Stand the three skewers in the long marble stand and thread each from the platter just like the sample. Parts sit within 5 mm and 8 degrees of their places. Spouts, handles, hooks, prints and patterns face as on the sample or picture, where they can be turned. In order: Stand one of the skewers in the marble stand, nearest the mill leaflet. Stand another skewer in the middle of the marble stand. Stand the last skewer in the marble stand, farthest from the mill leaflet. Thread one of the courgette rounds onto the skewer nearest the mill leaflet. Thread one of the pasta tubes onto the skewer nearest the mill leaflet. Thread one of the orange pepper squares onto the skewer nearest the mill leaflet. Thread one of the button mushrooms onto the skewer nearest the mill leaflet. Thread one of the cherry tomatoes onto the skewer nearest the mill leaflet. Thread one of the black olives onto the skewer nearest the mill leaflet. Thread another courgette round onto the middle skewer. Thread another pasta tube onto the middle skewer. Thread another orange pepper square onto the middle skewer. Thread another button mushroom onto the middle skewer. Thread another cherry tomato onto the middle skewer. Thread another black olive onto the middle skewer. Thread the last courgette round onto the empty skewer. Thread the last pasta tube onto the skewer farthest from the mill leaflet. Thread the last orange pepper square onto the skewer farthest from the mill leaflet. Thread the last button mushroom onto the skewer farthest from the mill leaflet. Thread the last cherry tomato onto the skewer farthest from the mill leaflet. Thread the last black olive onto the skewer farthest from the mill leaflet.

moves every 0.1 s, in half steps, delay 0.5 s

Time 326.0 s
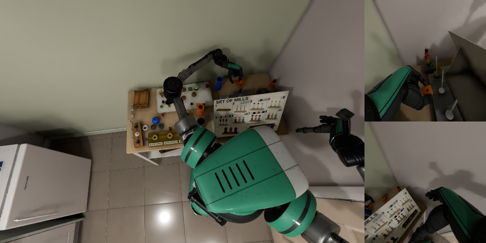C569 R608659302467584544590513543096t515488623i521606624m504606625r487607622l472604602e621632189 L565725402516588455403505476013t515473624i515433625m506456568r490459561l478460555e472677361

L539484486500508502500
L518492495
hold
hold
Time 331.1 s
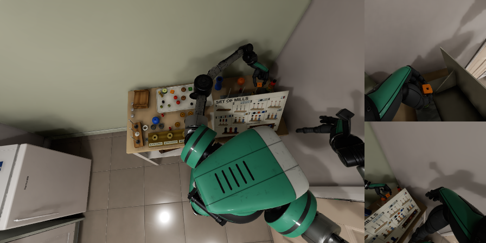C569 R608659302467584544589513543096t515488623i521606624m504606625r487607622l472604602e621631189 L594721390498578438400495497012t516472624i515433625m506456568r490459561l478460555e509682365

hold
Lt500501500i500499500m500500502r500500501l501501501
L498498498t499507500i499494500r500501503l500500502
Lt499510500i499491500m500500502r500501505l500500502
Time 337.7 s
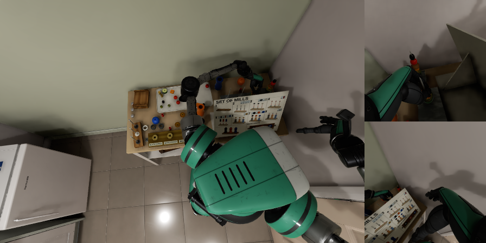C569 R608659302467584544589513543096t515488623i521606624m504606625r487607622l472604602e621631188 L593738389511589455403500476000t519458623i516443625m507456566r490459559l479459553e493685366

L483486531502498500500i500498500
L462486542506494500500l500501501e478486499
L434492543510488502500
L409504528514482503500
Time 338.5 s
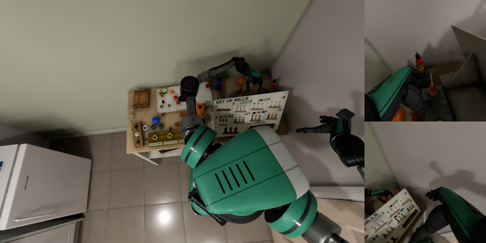C569 R608659302467584544589513543096t515488623i521606624m504606625r487607622l472604602e621631189 L590735395512590457403500474033t515487625i515420625m506457574r490459565l478460559e491684366

L392516497506484502500
L392516497504486500500
L390514499502488498500
L390516499500490498500
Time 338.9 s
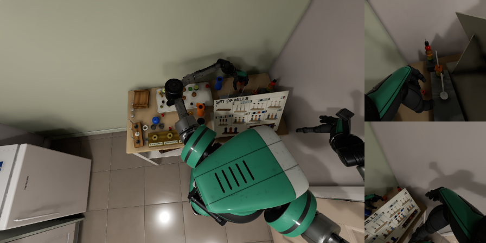C569 R608658302467584544589513543096t515488623i521606624m504606625r487607622l472604602e621632189 L569738399515594469408502461033t515487625i515420625m506457574r490459566l479461559e470682360

L392520501496494498500
L394522505492496498500
L394524511490498498500
Re502500500 L395528515488502497500e485510479
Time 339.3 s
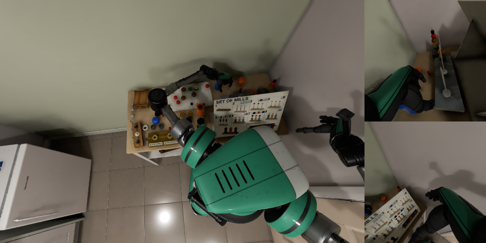C569 R608659302467584544589513543096t515488623i521606624m504606625r487607622l472604602e621632189 L543741399519595477414505449033t515487625i515420625m506457574r490459566l479461560e446685344

L399532521484506497500e500510498
L409538528482508497500
L431540525484508499500
L463536516490506498500
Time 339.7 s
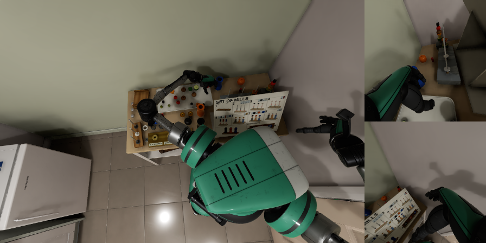C569 R608658302467584544589513543096t515488623i521606624m504606625r487607622l472604602e621632189 L522745399522595476416505445033t515487625i515420625m506457574r490459566l479461560e439686335

L486526507
L496514500
hold
hold
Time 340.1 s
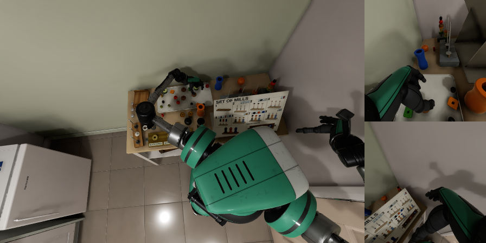C569 R608659302467584544590513543096t515488623i521606624m504606625r487607622l472604602e621632189 L499752403523590463415501448033t515487625i515420625m506457574r490459566l479461560e440687336

hold
hold
hold
hold
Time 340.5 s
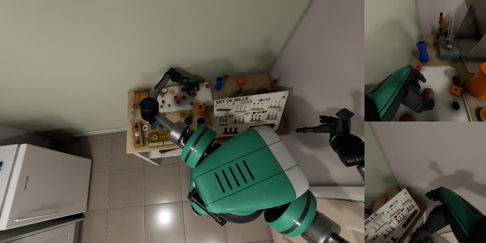C569 R608659302467584544589513543096t515488623i521606624m504606625r487607622l472604602e621632189 L496757404523589460414500450033t515487625i515420625m506457574r490459566l479461560e441687338

L500516500t500495500i500505500
L500532500
L500532500t500495500i500505500
L500524502t500495500i500505500
L500512500i500505500
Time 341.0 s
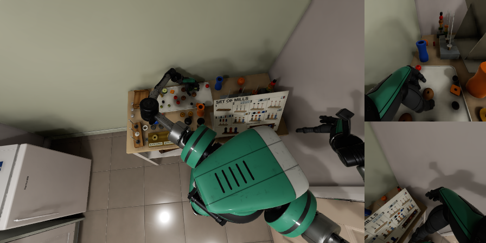C569 R608659302467584544589513543096t515488623i521606624m504606625r487607622l472604602e621632189 L496757404523589460414500450033t515487625i515420625m506457574r490459566l479461560e441687338

Lt500495500i500505500
Lt499495500i500505500
Lt499495500i500505500
Lt499494500i500502500
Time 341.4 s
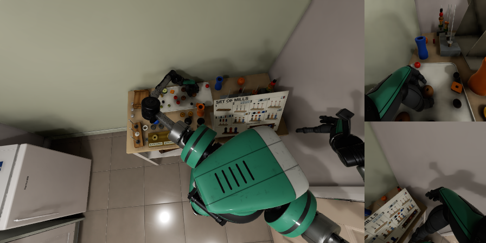C569 R608659302467584544589513543096t515488623i521606624m504606625r487607622l472604602e621632189 L496763404523589460414500450026t515482625i515425625m506457574r490459566l479461560e443687340

L500500500t499495499i500503499m500500499l500500499
L500488500t499494498i500504499m500500497r500500497l500500498
L504470500t499493498i500508498l500500497
L522448497500502502500t500494499i500507499m500500497r500500497
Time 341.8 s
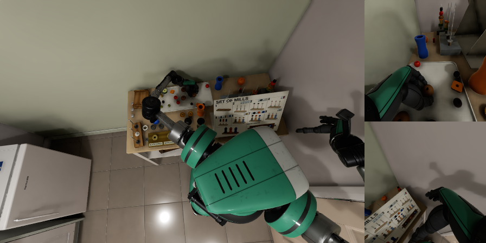C569 R608659302467584544589513543096t515488623i521606624m504606625r487607622l472604602e621632189 L495763404523589460414500450019t516478625i515431626m506457574r490459566l479461560e443687341

L546434492m500500497r500499498l501499498
L572436489502504504500t501494499i501506499r500499498
L592444490502504504500
L602450491500506502500
L602452491500506502500
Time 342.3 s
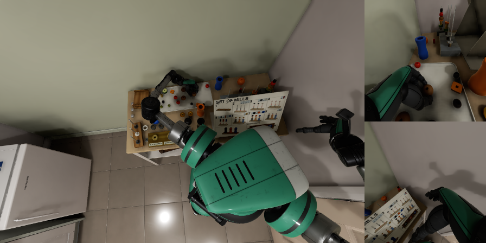C569 R608659302467584544589513543096t515488623i521606624m504606625r487607622l472604602e621632189 L496759404523589460414500450017t515476624i515431625m506457571r490460563l479461557e442687339

L602452493500506500500
L602452495
L604454495500504498500e546482544
L604456495500506498500e554476544
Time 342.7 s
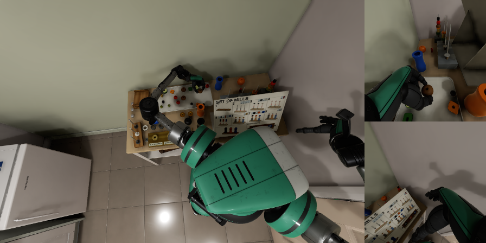C569 R608658302467584544589513543096t515488623i521606624m504606625r487607622l472604602e621632189 L509748402520590461412498452017t515476625i515431625m506457569r490459561l479460556e442686339

L602456497502506498500
L602460497500506498500
L602458497500506498500
L604458493500506498500
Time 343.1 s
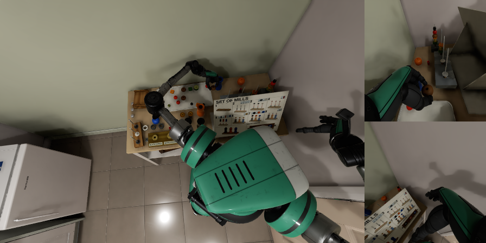C569 R608659302467584544589513543096t515488623i521606624m504606625r487607622l472604602e621632189 L534737401518590460411497455017t515476625i515431625m506457569r490459561l479460556e452683349

L604458491500506496500e575478531
L602460487e577478527
L597460484500504498500e573480519
L589464480500504498500e571478515
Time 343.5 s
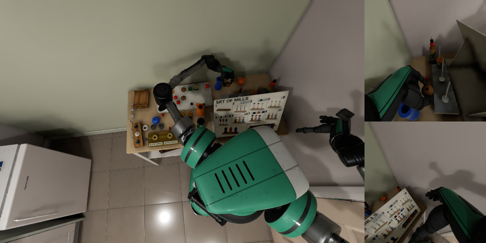C569 R608659302467584544590513543096t515488623i521606624m504606625r487607622l472604602e621631189 L553729401517590459409498459017t515476625i515431625m506457569r490459561l479460556e461680356

L565474483e550484508
L540482490500500500500
L518490495
hold
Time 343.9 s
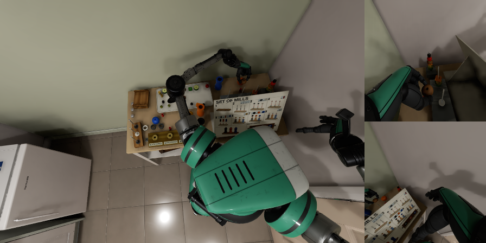C569 R608659302467584544590513543096t515488623i521606624m504606625r487607622l472604602e621631189 L575720399516589458407499463017t515476625i515431625m506457569r490459561l479460556e478676363

hold
hold
hold
hold
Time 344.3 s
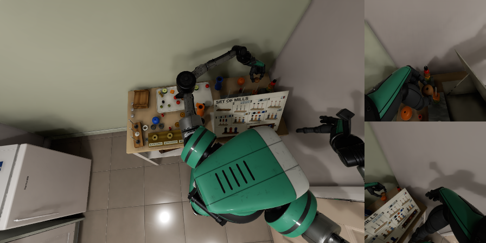C569 R608659302467584544589513543096t515488623i521606624m504606625r487607622l472604602e621632189 L590714396515589457406500465017t515476625i515431625m506457569r490459561l479460556e489672365

hold
L505500488t502494499l500500499
L509502476
L513502469
L511502471
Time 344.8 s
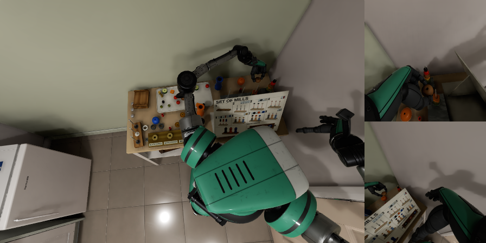C569 R608659302467584544589513543096t515488623i521606624m504606625r487607622l472604602e621632189 L591714396516589457406500465017t515476625i515431625m506457569r490459561l479460556e490672365

L507506482500502500500
L502510494
L500512500
L500512502
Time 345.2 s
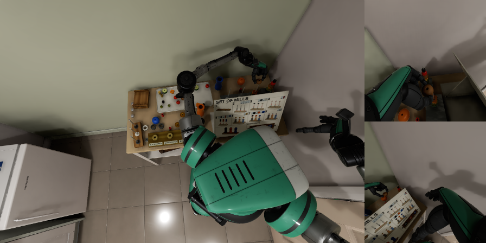C569 R608659302467584544589513543096t515488623i521606624m504606625r487607622l472604602e621632189 L592714392516589457406500465017t516476625i515431625m506457569r490459561l479460555e489672364

L500510500
L500508500
L500506500
hold
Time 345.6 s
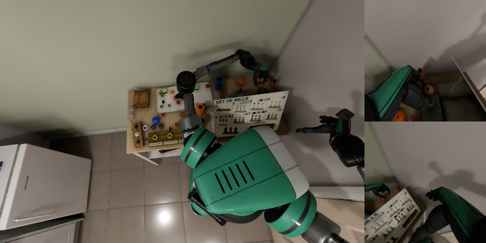C569 R608659302467584544589513543096t515488623i521606624m504606625r487607622l472604602e621632189 L593716390515589457406500466017t517476625i515431625m506457569r490459561l479460555e489672365

hold
Lt499494499
hold
L500504500
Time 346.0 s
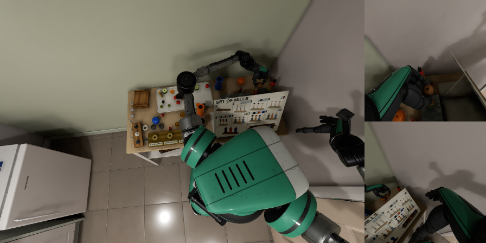C569 R608659302467584544589513543096t515488623i521606624m504606625r487607622l472604602e621632189 L593718390515589457406500466017t517476625i515431625m506457569r490459561l479460555e489673365

L500508498
L500512498
L498514500
L498524500
L500536500
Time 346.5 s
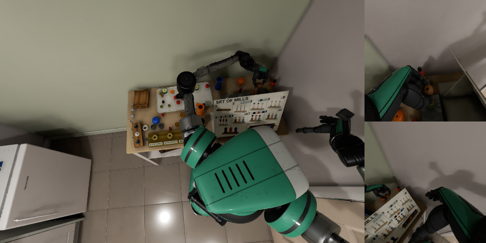C569 R608659302467584544589513543096t515488623i521606624m504606625r487607622l472604602e621632189 L593718390515589457406500466017t516476625i515431625m506457569r490459561l479460555e489673365

L500560500e502518502
L500576500e504520502
L500570500t500493499i500507499m500499499r500500499
L500552500t500492499i500508499m500499498l500499499
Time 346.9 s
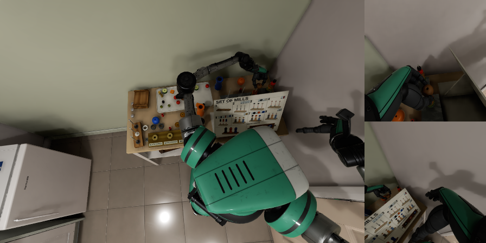C569 R608659302467584544589513543096t515488623i521606624m504606625r487607622l472604602e621632189 L593721390515589457406500466017t516476625i515431625m506457569r490459561l479460555e489675365

L500526500i501509498m500499498r500499498
L500510498t500491498i501510498m500500497r500499498l500499498
Lr500499498
Li501509498m500500498r499499498l500500498
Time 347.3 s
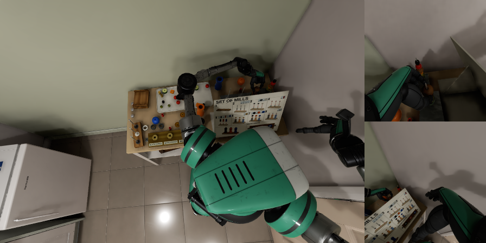C569 R608658302467584544589513543096t515488623i521606624m504606625r487607622l472604602e621632189 L593731390515589457406500466017t516476625i515431625m506457569r490459561l479460555e489678365

L500504500t500493499i501507499r500500499l500500499
L500500500t500498500i500502500m500500501l500500501
L498498498500500500500t500501500i500499500r500500501
Lt500501500i500499500r500500501
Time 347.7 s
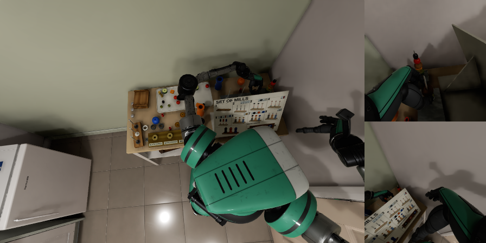C569 R608659302467584544589513543096t515488623i521606624m504606625r487607622l472604602e621631189 L593737390515589457406500466017t516476625i515432625m506456566r490458559l479459554e490680366

L500498502t500502500i500499500
L497494512t500502500i500498500
L489488525t500506500i500494500m500500501r500501501l500500501
L472482541500498502500t499507500i500492500m500501505r500500502l500500502
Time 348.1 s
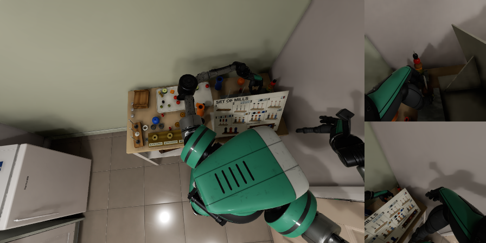C569 R608659302467584544589513543096t515488623i521606624m504606625r487607622l472604602e621631189 L593737389515589457406500466018t516477625i515431626m506456565r490458558l478459553e490680365

L454482550502494504500t499505500m500500506r500500502l500500503
L426488537504488508500m500500506r500500502l501502503
L403498518505484512500m500500504r500500502l501502503e425482483
L392502509505484512500l501501503e413482474
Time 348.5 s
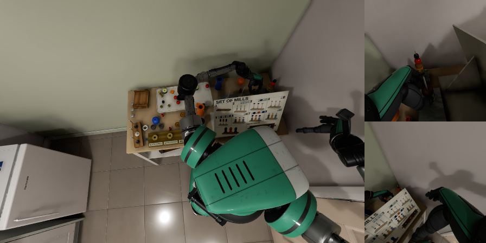C569 R608659302467584544589513543096t515488623i521606624m504606625r487607622l472604602e621631189 L592736392515589457406500466023t516480625i515427626m506456566r490458559l478459554e489680365

L392504505504484510500r500500502l500500502
L392506501502484506500
L394508499502486504500r500500502
L392510499500488502500i500501500
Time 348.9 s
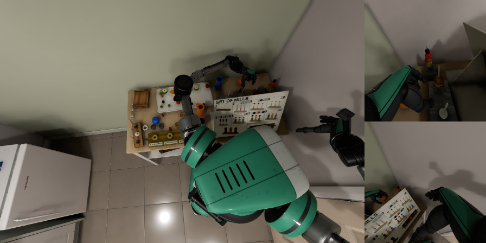C569 R608659302467584544589513543096t515488623i521606624m504606625r487607622l472604602e621631189 L577734400514591460409496459031t515485625i515421626m506456573r490458562l479461557e479679363

L392510499500488500500r500501501
L392512497500488498500r500501501
L392512495500488498500
L394514495498486498500r500501501
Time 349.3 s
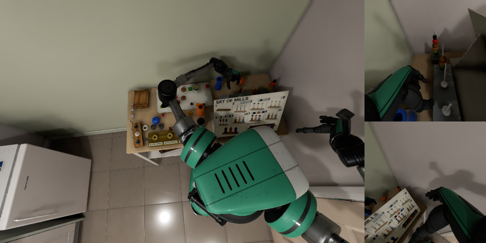C569 R608659302467584544589513543096t515488623i521606624m504606625r487607622l472604602e621631189 L554736400514592465415493448031t515485625i515421626m506457574r490458564l478461559e460679355

L394514495498486496500
L392516497498486494500e455528430
L392518497500486494500e461532432
L394520497498486494500e469528437
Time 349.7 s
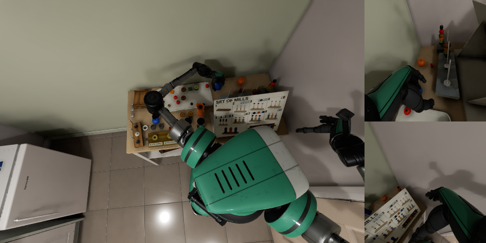C569 R608659302467584544589513543096t515488623i521606624m504606625r487607622l472604602e621631189 L531738399519592466420494440031t515485625i515422626m506457574r490459565l478461559e444685342

L394520497498484496500e475520443
L394520499498484496500e479518445
L394524499498482496500e484516449
L394524501500482496500e488516456
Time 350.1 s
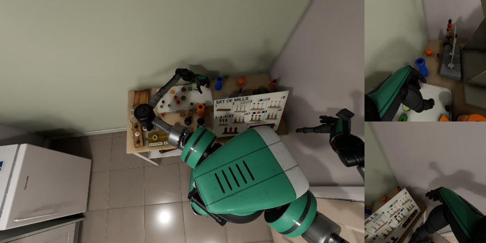C569 R608659302467584544589513543096t515488623i521606624m504606625r487607622l472604602e621632189 L508742398526591468427497432031t515485625i515422626m506457574r490460566l478461559e434690327

L394526505500480496500e492516466
L400530505500480498500
L414532504500482500500
L444532503500488500500
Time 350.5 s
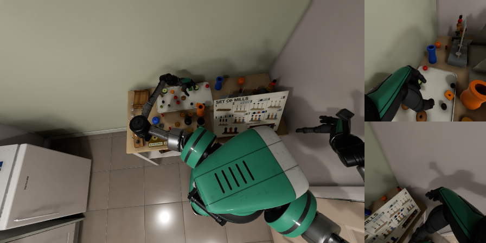C569 R608659302467584544589513543096t515488623i521606624m504606625r487607622l472604602e621632189 L489746398532590470435498424031t515485625i515422626m506457574r490460566l478461559e430694318

L476528503500494500500
L494516502
L500506500
hold
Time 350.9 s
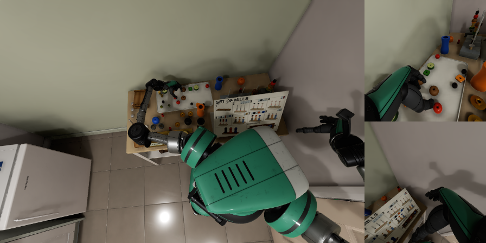C569 R608658302467584544589513543096t515488623i521606624m504606625r487607622l472604602e621632189 L467752398539589475446500416031t515485625i515422626m506457574r490460566l478461559e428697310

hold
hold
hold
hold
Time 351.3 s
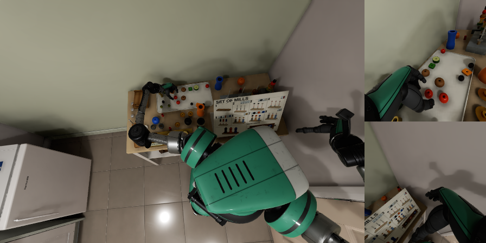C569 R608659302467584544589513543096t515488623i521606624m504606625r487607622l472604602e621632189 L462756399540589477450500414031t515485625i515422626m506457574r490460566l478461559e428698309

L500516500t500494500i500506500
L500530500
L500530500i500507500
L502522500t500495500i500507500
L500512500500498502500t500495500i500507500
Lt500495500i501508500
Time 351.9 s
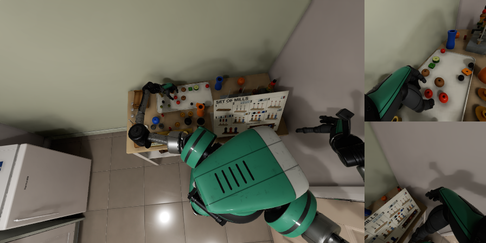C569 R608659302467584544589513543096t515488623i521606624m504606625r487607622l472604602e621632189 L462757399539589477450500414031t515485625i515422626m506457574r490460566l478461559e428698309

L500500498500500500500t500494499i501508499
Lt500494499i501508499
Lt500495499i500505499
Lt500494499i500506498m500500497r500500497l501500498
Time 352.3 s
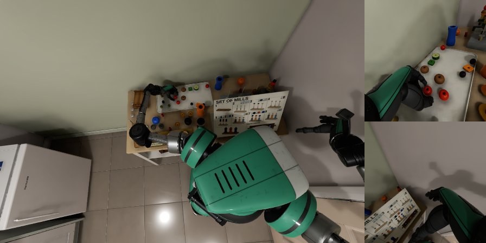C569 R608659302467584544589513543096t515488623i521606624m504606625r487607622l472604602e621632189 L462763398540589477450500413019t515478625i515431626m506457574r490460566l478461559e429699310

hold
L500496500m500500497r500500497l500500497
L500486500m500500497r500500497
L504470500
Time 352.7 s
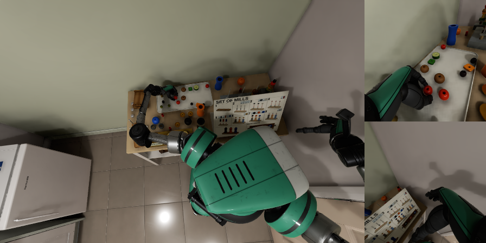C569 R608659302467584544589513543096t515488623i521606624m504606625r487607622l472604602e621632189 L462763398539589477450499413013t515475625i516436626m506457574r490460566l478461559e429699310

L524452501498504500500i501504499m500500498r500499498l500499498
L548444500496510500500
L574450503496518500500
L594462504494520500500
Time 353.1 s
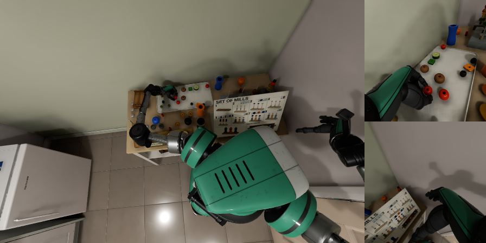C569 R608659302467584544589513543096t515488623i521606624m504606625r487607622l472604602e621632189 L462762398539589477450499413013t515475625i515437625m506456571r490460563l479461557e429699309

L604466505494520500500
L606468505494520500500e519488555
L606468505494520500500e520488553
L604466505496518498500
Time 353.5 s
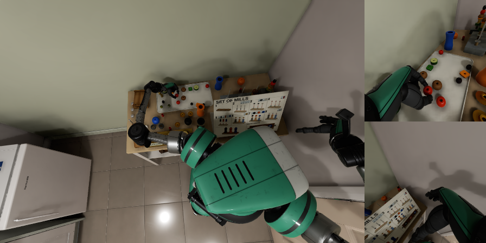C569 R608658302467584544589513543096t515488623i521606624m504606625r487607622l472604602e621631189 L469753398538589474446498416013t515474625i516437625m506456568r491459560l478460554e429696312

L604466505496516498500
L604466505496516498500
L604466503498514498500
L602466503498514496500t502494499i500504499m500500499
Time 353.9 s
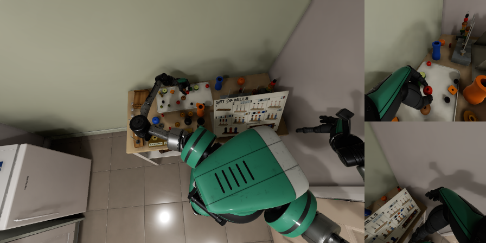C569 R608659302467584544589513543096t515488623i521606624m504606625r487607622l472604602e621631189 L488746399533588465435495424013t515474625i516437625m506456568r491459560l478460554e431693320

L602466503498514496500
L604466503498512496500
L604466501500512498500
L604464499502512498500e558470551
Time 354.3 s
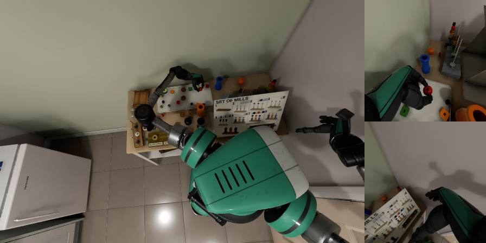C569 R608659302467584544589513543096t515488623i521606624m504606625r487607622l472604602e621632189 L510739400529586458426493433013t515474625i516437625m506456568r491459560l478460554e437689333

L604464497502512498500e564468547
L604464495502512496500e566470541
L602466491504512496500t499495499
L602466489506512498500
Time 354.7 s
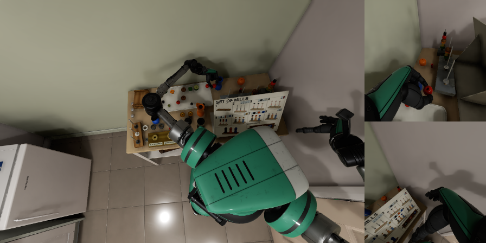C569 R608659302467584544590513543096t515488623i521606624m504606625r487607622l472604602e621632189 L532732401526585454419493441013t516474625i515437625m506456568r491459560l478460554e447683345

L603466485506514500500
L603466483506514500500e581478524
L597468480508514500500e577476519
L587470478510512498500e569478513
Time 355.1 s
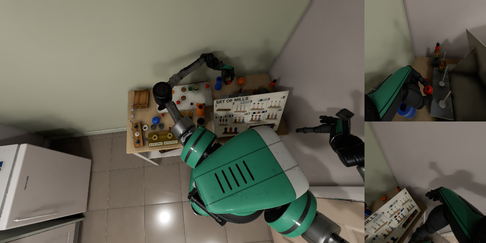C569 R608659302467584544590513543096t515488623i521606624m504606625r487607622l472604602e621631189 L557724401523585452413495450013t516474625i515437625m506456568r491459560l478460554e465676357

L565478481508510498500
L539486486504506500500
L518492495502502500500
hold
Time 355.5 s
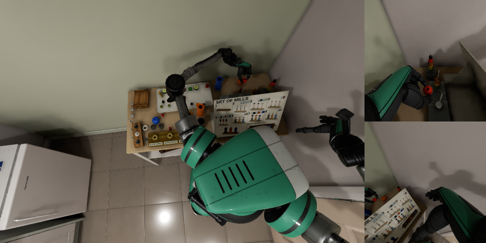C569 R608659302467584544590513543096t515488623i521606624m504606625r487607622l472604602e621631189 L579717398518587454409497459012t515474625i515436625m506456568r491459560l478460554e482671363

hold
hold
hold
hold
